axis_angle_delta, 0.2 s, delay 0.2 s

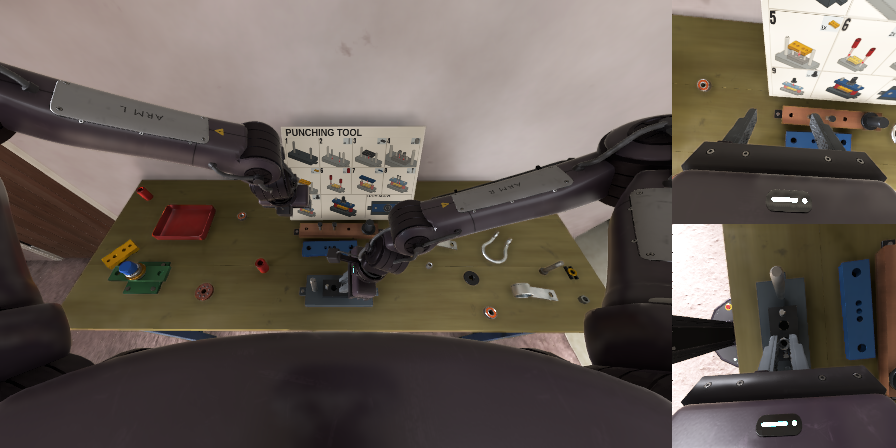R 311 -22 69, 0 37 -93, 100 -1 0, 15. L 508 120 153, 42 0 -91, -1 -100 -1, 77. Base. Head 0 57. Camera 126 0 652, 54 0 -84, 0 -100 0

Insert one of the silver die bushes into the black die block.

right position: 0.1 0.0 -0.2; rotation: 0.42 -0.73 -0.55 0.1; gripper: 0.0
left position: 0.0 0.0 0.0
base: 0.0 0.0 0.0
head: 0.1 -0.1
